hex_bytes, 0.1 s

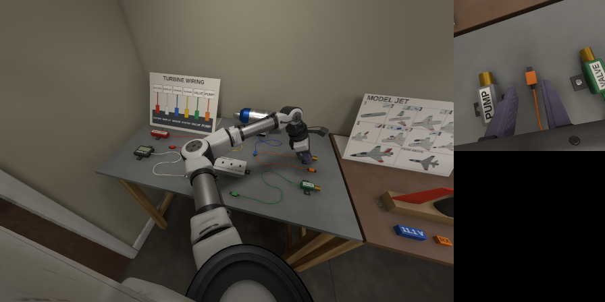R 353 479 438, 54 82 -20, -35 0 -94, 30. Camera 551, 0 70 71, 100 0 0

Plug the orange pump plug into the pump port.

7F08028407ED80081DBAA
